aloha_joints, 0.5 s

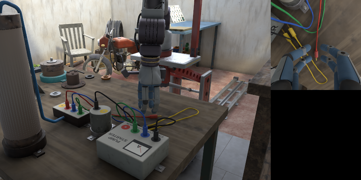R joints -30 46 91 -3 42 167, 822 304 45, 3 -3 -100, -70 -72 0, 24, tips 19 -20 146, 18 20 146, -18 20 146, -18 -20 146. Torso joints 421. Camera 1405 702 395, -73 -57 -38, -61 80 -1
[-0.525, 0.809, 1.584, -0.060, 0.734, 2.913, 0.19, 0.019, -0.020, 0.146, 0.018, 0.020, 0.146, -0.018, 0.020, 0.146, -0.018, -0.020, 0.146, 0.421]

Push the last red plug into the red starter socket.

[-0.522, 0.861, 1.586, -0.047, 0.685, 2.920, 0.11, 0.019, -0.014, 0.146, 0.018, 0.014, 0.146, -0.018, 0.014, 0.146, -0.018, -0.014, 0.146, 0.421]
